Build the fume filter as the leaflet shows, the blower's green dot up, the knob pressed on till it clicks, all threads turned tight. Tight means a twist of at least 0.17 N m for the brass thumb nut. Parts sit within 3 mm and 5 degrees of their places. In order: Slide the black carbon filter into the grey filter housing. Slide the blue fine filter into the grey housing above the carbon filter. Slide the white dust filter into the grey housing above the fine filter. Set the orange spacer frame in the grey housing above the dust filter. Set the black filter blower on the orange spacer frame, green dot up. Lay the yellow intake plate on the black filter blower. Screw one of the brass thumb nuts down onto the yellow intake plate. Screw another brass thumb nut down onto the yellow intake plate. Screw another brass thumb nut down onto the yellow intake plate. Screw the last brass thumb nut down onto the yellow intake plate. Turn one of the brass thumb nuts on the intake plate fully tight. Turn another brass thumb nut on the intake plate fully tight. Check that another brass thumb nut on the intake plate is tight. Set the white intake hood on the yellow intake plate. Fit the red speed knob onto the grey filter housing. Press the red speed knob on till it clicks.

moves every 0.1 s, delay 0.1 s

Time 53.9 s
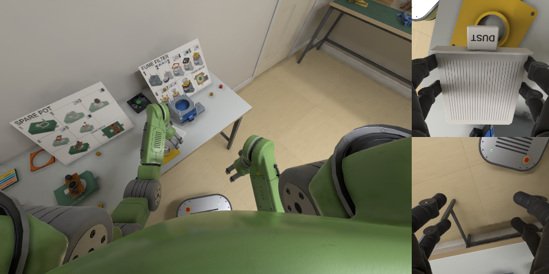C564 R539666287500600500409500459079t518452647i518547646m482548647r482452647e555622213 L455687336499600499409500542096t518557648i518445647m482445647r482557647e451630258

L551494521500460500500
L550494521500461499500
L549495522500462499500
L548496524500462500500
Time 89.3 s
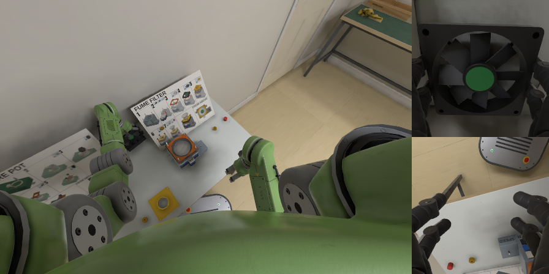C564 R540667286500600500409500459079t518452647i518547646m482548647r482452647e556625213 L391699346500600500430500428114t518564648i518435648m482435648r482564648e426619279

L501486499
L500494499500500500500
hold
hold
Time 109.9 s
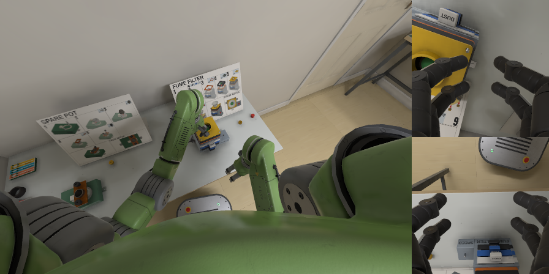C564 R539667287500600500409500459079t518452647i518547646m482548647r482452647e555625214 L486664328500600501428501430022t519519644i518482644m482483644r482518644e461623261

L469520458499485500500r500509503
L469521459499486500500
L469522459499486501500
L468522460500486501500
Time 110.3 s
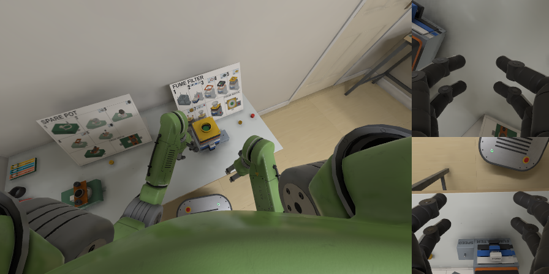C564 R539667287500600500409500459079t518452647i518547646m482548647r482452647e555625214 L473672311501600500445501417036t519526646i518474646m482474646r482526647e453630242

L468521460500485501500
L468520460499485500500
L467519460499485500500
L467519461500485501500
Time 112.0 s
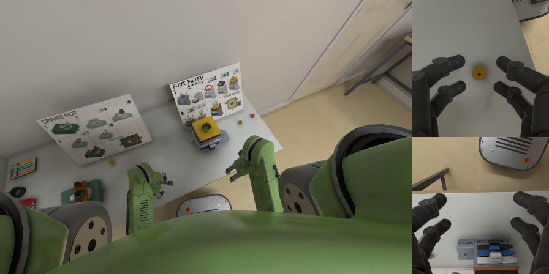C564 R539667287500600500409500459079t518452647i518547646m482548647r482452647e555625214 L443698276500600500490500400036t519526646i518474646m482474646r482526647e455632200

L500518500500498500500
L499516500
L500512500
L500507500
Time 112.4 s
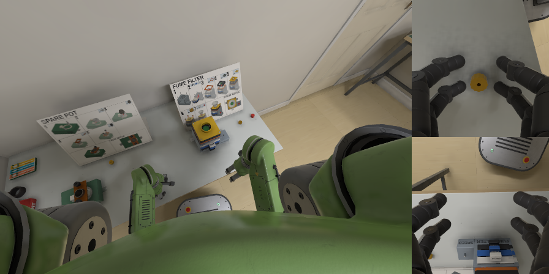C564 R539667287500600500409500459079t518452647i518547646m482548647r482452647e555625214 L443706276500600500494500400036t519526646i518474646m482474646r482526647e455633201

hold
L500500500
L500500500
Lt500498500i500502500m500502500r500497500
Lt500492500i500508500m500508500r500495500
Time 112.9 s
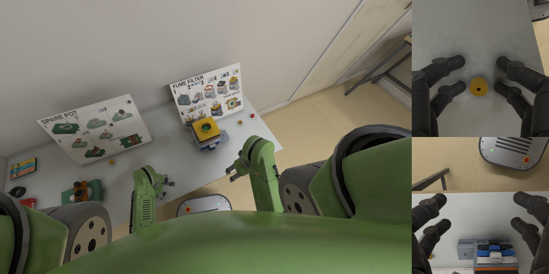C564 R539667287500600500409500459079t518452647i518547646m482548647r482452647e555625214 L443708276500600500493500400036t519526646i518474646m482474646r482526647e455633201

Lt500494500i500509500m500510500r500495500
Lt500496500i500504500m500504500r500495500
Lt500496500i500504500m500504500r500495500
Lt500499500i500501500m500502500r500498500
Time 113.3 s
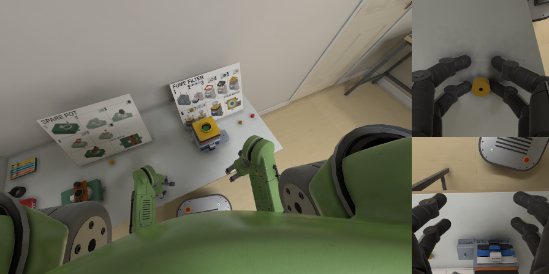C564 R539667287500600500409500459079t518452647i518547646m482548647r482452647e555625214 L443708276500600500493500400021t519519646i518481646m482481646r482520647e455633201

Lt500497499i500506498m500507498r500494498
Lt500494497i500511496m500512495r500489495
Lt500492497i500513495m500515494r500486494
hold
Li500504498
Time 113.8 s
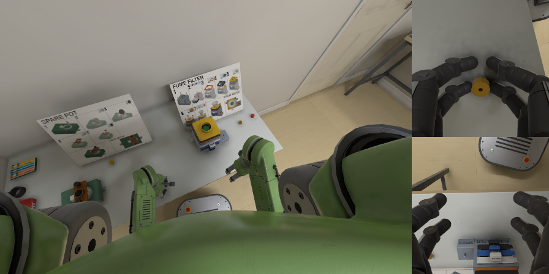C564 R539667287500600500409500459079t518452647i518547646m482548647r482452647e555625214 L443708276500600500493500400005t519512644i518491643m482483646r482519646e455633201

Li500501500
L500499500
L500493500
L500485500
L500478500t500507503i500489505m500500501r500498501
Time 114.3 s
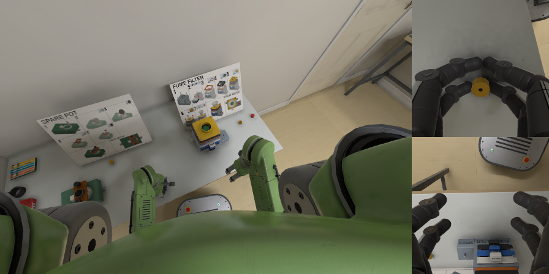C564 R539667287500600500409500459079t518452647i518547646m482548647r482452647e555625214 L443707276500600500493500400000t519510643i518495642m482483646r482518646e455633201

L500475500
L500478500m500501501r500497501
L500484500i500496501r500496500
L500492500m500503499r500495499
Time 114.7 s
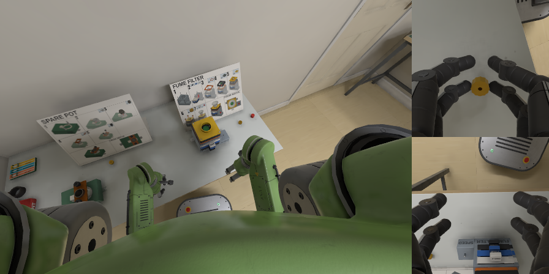C564 R539667287500600500409500459079t518452647i518547646m482548647r482452647e555625214 L443697276500600500494500400015t519516646i518485646m482481647r482519647e455632200

Lm500504499r500495499
hold
Lm500505499
L501499501m500506498r500495498
L506496506
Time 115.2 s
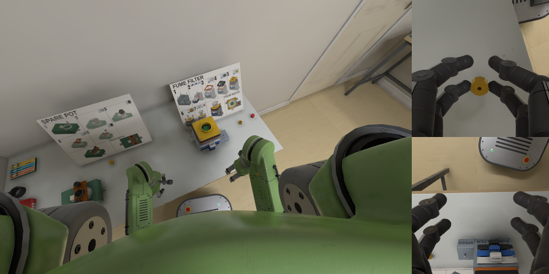C564 R539667287500600500409500459079t518452647i518547646m482548647r482452647e555625214 L443695276500600500493500400017t519517646i518484647m482481648r482518648e455632200

L512492512m500506498
L520486521500499500500m500506498r500494498
L527482527m500507498
L532479532m500507497
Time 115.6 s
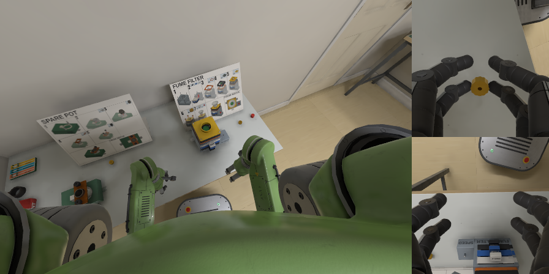C564 R539667287500600501409500459079t518452647i518547646m482548647r482452647e555625214 L448692281500600500494500400017t519517646i518484647m482482647r482518647e451633204

L534478533500499500500r500493497
L534477534m500507497
L534478533m500508497
L534478533500499499500r500492497
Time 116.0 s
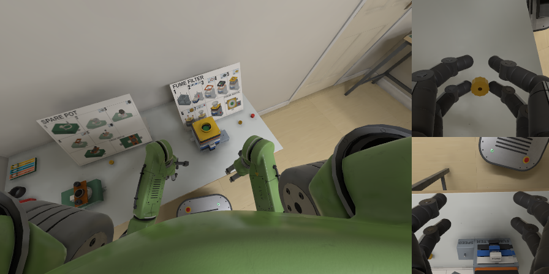C564 R540667287500600500409500459079t518452647i518547646m482548647r482452647e555625214 L462683294499600500495500400017t519517646i518484647m482482647r482518647e447636220

L534477533
L534477533
L534477533m500509498
L534477533500499500500r500491497
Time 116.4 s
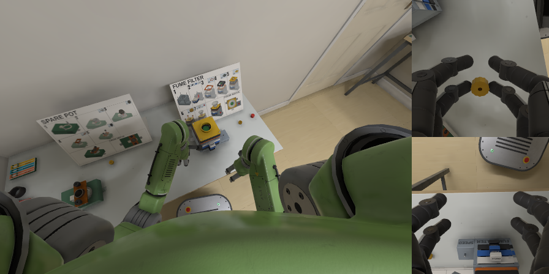C564 R539667287500600500409500459079t518452647i518547646m482548647r482452647e555625214 L477674308499600500496500400017t519517646i518484647m482482647r482518647e452634239

L534477532
L532478531501499499500
L530481530m500510497
L525490524r500490497
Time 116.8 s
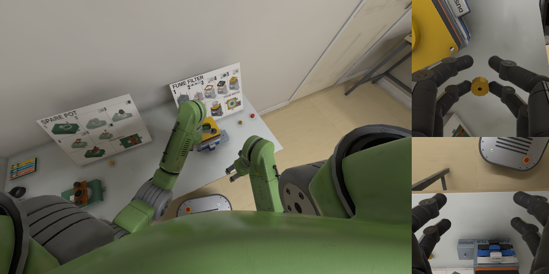C564 R539667287500600500409500459079t518452647i518547646m482548647r482452647e555625214 L491665321499600499498499400017t519517646i518484647m482482647r482518647e461628256

L518500517m500510496
L509509509
L503513503m500511496r500489497
L499510499
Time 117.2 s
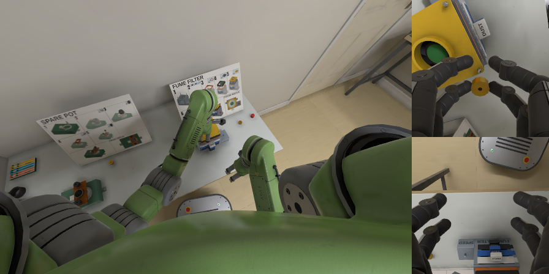C564 R539667286500600500409500459079t518452647i518547646m482548647r482452647e555625214 L499664330500600500498500400017t519517646i518484647m482482647r482518647e466626265

hold
L499500498500499500500
Lr500488496
Lm500511496
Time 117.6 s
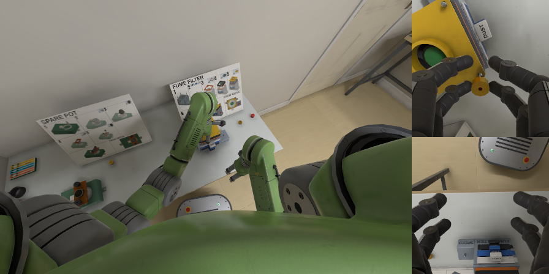C564 R539667287500600500409500459079t518452647i518547646m482548647r482452647e555625214 L499666330500600500498500400017t519517646i518484647m482483647r482518647e466628265

hold
Lr500487496
L499499498m500512496
Le497490495
L499499498r500487495
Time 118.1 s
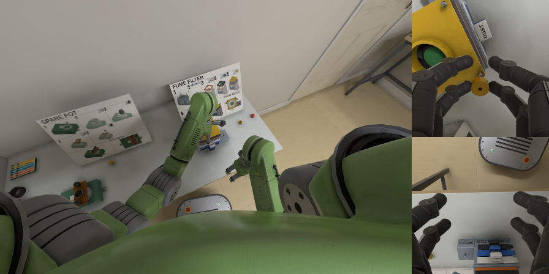C564 R539667286500600500409500459079t518452647i518547646m482548647r482452647e555625214 L499666330500600500499500400017t519517646i518484647m482482647r482518647e466628264

Lr500486495
hold
hold
L500503500
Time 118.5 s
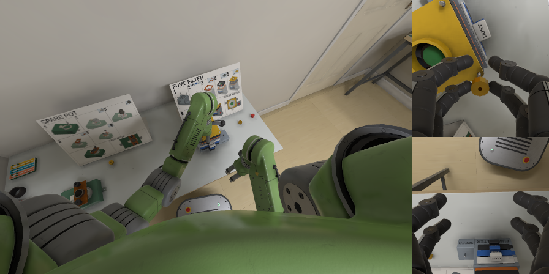C564 R539667287500600500409500459079t518452647i518547646m482548647r482452647e555625214 L499666329500600500499500400017t519517646i518484647m482482647r482518647e466627264

L500507500m500513495
L500508499
L500506499r500485494
L500506499m500514495
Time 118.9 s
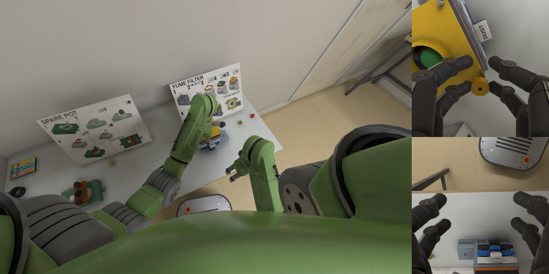C564 R539667286500600500409500459079t518452647i518547646m482548647r482452647e555625214 L499669330500600500499500400017t519517646i518484647m482482647r482518647e466628264

L500506499
hold
hold
L499500499r500485494
hold
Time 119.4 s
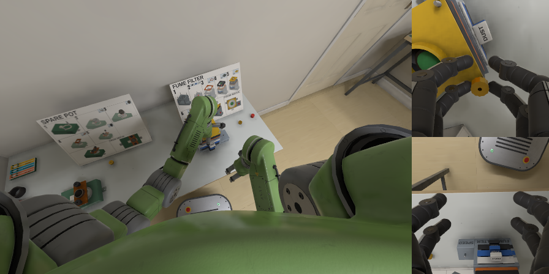C564 R539667287500600500409500459079t518452647i518547646m482548647r482452647e555625214 L499671330500600500499500400017t519517646i518484647m482482647r482517647e466629264

L499500499500502500500t500498500i500503500m500508497r500492497
L499500497500508500500t500499500i500503499m500505498r500495498
L499499496500516500500t500495499i500508497m500510497r500490497
L499499494500526500500t500491497i500514494m500518494r500483494
L498499493500535499500t500489495i500516492m500522491r500479491
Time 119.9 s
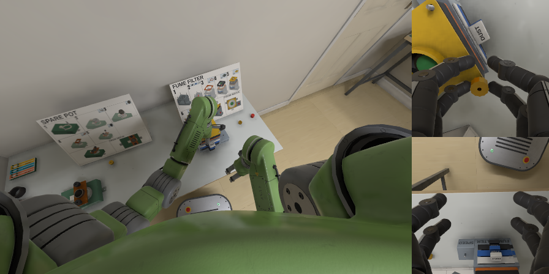C564 R539667286500600500409500459079t518452647i518547646m482548647r482452647e555625214 L499671329500600500487500401011t519515646i518487645m482481647r482517647e465629263

L496499492500545499500i500512495m500522491r500479491
L495499492500552500500t500498499i500503499m500518493r500483493
L493499493500556500500t500505502i500493503m500508498r500494498
L492499494500557500500t500506502i500492503m500507498r500495498
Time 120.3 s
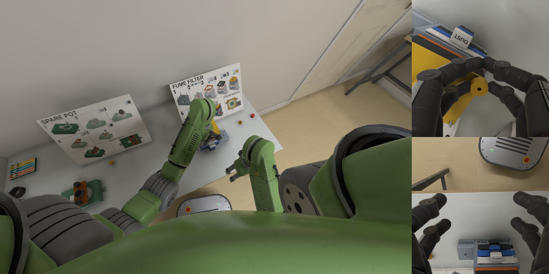C564 R539667286500600500409500459079t518452647i518547646m482548647r482452647e555625214 L498671326500600500432500427000t519508643i518496642m482482647r482516646e464629260

L491499495500556500500
L491500497500556500500t500498499i500503499m500514495r500487496
L491500499500557500500t500491496i500512495m500521491r500480492
L491499501500557501500t500490496i500513494m500522491r500479491
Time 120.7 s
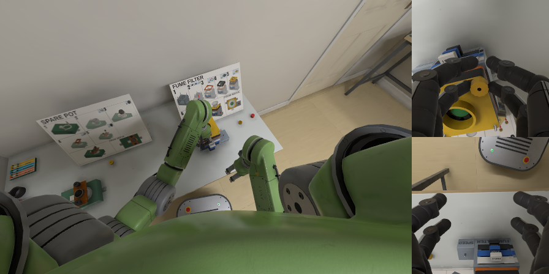C564 R539667286500600500409500459079t518452647i518547646m482548647r482452647e555625214 L495671325501600500400501499007t519513645i518490644m482482647r482517647e462627257

L492499502500556500500t500494498i500509496r500479491
L492499504500556500500t500502501i500498501m500512496r500488496
Re500501500 L494499505501556500500t500506502i500492503m500506498r500494498e499488501
L495499506501557500500i500493503
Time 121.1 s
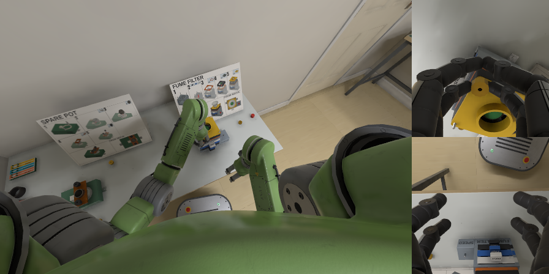C564 R539667286500600500409500459079t518452647i518547646m482548647r482452647e555625214 L491671326500600499431501572000t519509644i518496642m482482647r482517647e461623257

L497499507500557500500t500502501i500498501m500509497r500490497
L499499508500556500500t500494498i500508497m500517494r500482494
L501499508501557500500t500490496i500514494m500521491r500477491
L502499507501557500500
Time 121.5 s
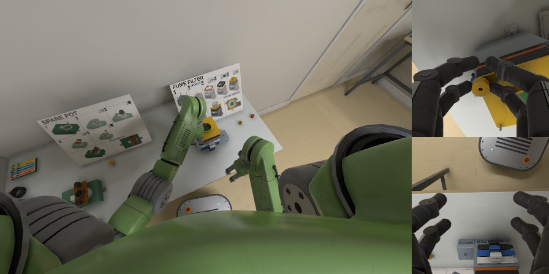C564 R539667287500600500409500459079t518452647i518547646m482548647r482452647e555626214 L490672330500600499505501600003t519512645i518492644m482483647r482518647e461619260

L504499506500557500500t500498499i500503498m500517493r500482493
L505499505500553500500t500505502i500493503m500506498r500492498
L504499503500534500500t500506502i500492503m500505499r500493498
L501499500
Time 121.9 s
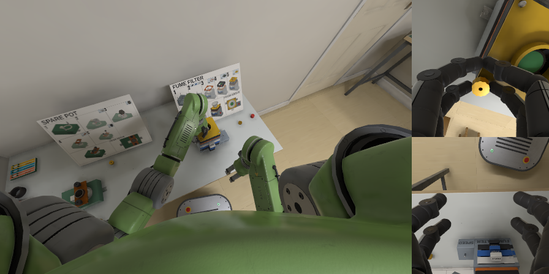C564 R539667286500600500409500459079t518452647i518547646m482548647r482452647e555626214 L492672333500600500576501565000t519510644i518495643m482483647r482518647e462616262

Lt500497499i500503498m500513495r500486495
Lt500491496i500513494m500520491r500479491
Lt500491496i500513494m500521491r500478491
L500499498500499499500t500498499i500504498m500515494r500483493
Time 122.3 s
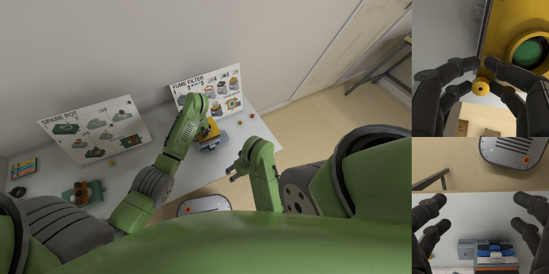C564 R539667286500600500409500459079t518452647i518547646m482548647r482452647e555626214 L492672333499600500583501556000t519509644i518495643m482483646r482518647e462615263

L499499498500495499500t500507502i500491502m500504498r500494497
L497499496500478500500t500513503i500483504m500496500r500503499
L496499493500458500500t500512503i500483504m500494500r500504500
L496499491500447500500m500494500r500504500
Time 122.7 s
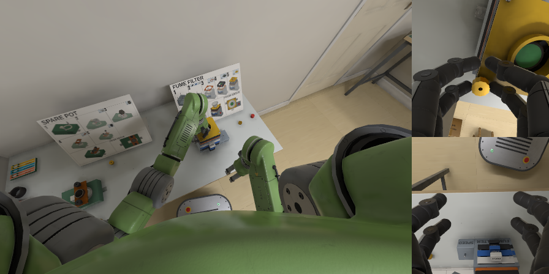C564 R539667286500600500409500459079t518452647i518547646m482548647r482452647e555626214 L492672333500600500574500567010t519515645i518489644m482482646r482519647e462616262

L496499491500444500500m500497500
L497500491500443501500i500498501r500501500
L499500491500443501500
L502500491500444500500
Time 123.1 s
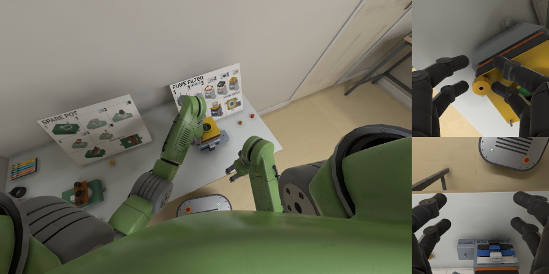C564 R539667287500600500409500459079t518452647i518547646m482548647r482452647e555626214 L490671330500600500504500600028t519522647i518478646m482477646r482523647e461620259

L504500492500444500500
L505500493500444500500
L506499493500444500500
L507499495500444500500
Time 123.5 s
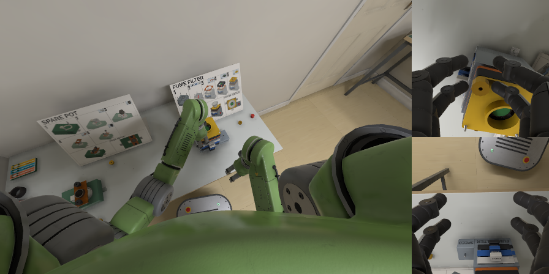C564 R539667287500600500409500459079t518452647i518547646m482548647r482452647e555626214 L492672326500600500430500572029t519522647i518478647m482477646r482523647e461624257

L508499497500444499500
L507500498500444499500
L508500500500444500500
L508500502500444500500
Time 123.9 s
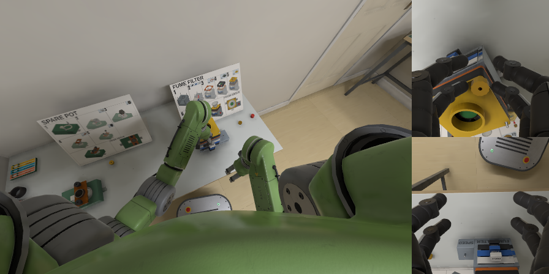C564 R539667287500600500409500459079t518452647i518547646m482548647r482452647e555626214 L495672325500600500400500499029t519522647i518478647m482477646r482523647e462628258

L507499503500444500500
L506499504500443500500
L505499506500443500500
L503500507500444499500
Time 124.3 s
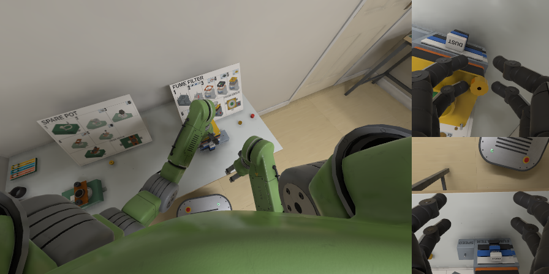C564 R539667287500600500409500459079t518452647i518547646m482548647r482452647e555626214 L498671326499600500432500426029t519522647i518478647m482477646r482523647e464630261

L502500507500447499500
L501499504500464500500
hold
L499500499501497500500
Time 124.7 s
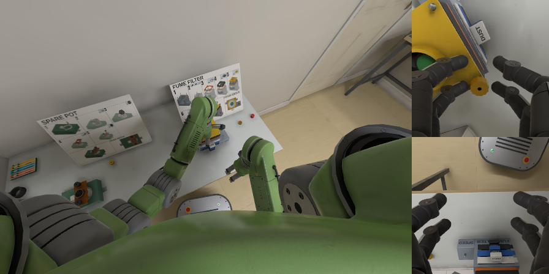C564 R539667286500600500409500459079t518452647i518547646m482548647r482452647e555626214 L499671329500600499496499400029t519522647i518478647m482477646r482523647e466631264

hold
L499499499
L499499499500501500500t500498500i500503500m500502500r500498500
L500500499t500495500i500505500m500507500r500495500
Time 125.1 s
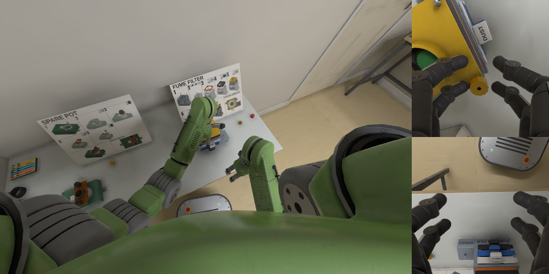C564 R539667287500600500409500459079t518452647i518547646m482548647r482452647e555626214 L499672329500600500499500400029t519522647i518478647m482477646r482523647e465631264

L500500499500502500500t500495500i500505500m500510500
L500499499500503500500t500495500i500506500m500505500r500495500
L500500498500503500500t500495500i500505500m500499500r500495500
L500500498500502500500t500498499i500504498m500506498r500495498
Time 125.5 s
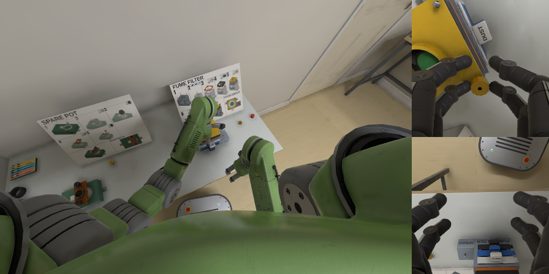C564 R539667286500600500409500459079t518452647i518547646m482548647r482452647e555626214 L499672329500600500496500400018t519517647i518483647m482481647r482519647e466631264

L500499498500505500500t500494497i500509495m500514495r500488495
L499499496500522500500t500491495i500515493m500521492r500482492
L498500493500542500500t500491496i500514494m500522491r500481492
L496499491500553500500
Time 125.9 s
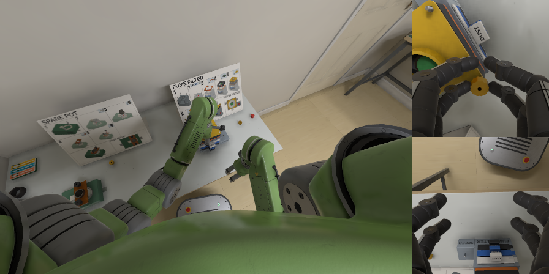C564 R539667286500600500409500459079t518452647i518547646m482548647r482452647e555626214 L499672329500600500482500402000t519509644i518493642m482482647r482518646e465631263

L495499491500556500500t500501501i500498501m500513495r500489496
L493499492500556500500t500506502i500491503m500506498r500496498
L492499494500556500500i500492503r500496499
L491499495500556500500t500500499i500500501m500512496r500489496
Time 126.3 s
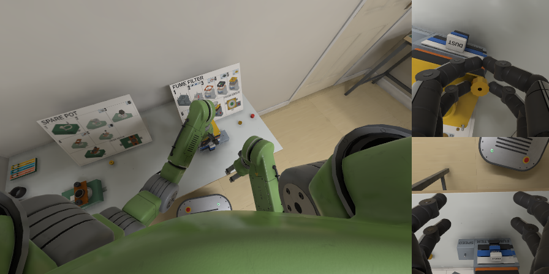C564 R539667286500600500409500459079t518452647i518547646m482548647r482452647e555626214 L497672326500600500418500443001t519510644i518493643m482482647r482518646e463630259

L491499497500556500500t500492497i500511496m500520492r500482493
L491500499500556500500t500491496i500513494m500521491r500480492
L491500501500556500500t500494498r500481492
L491499503500556500500t500501501i500499500m500512496r500489496
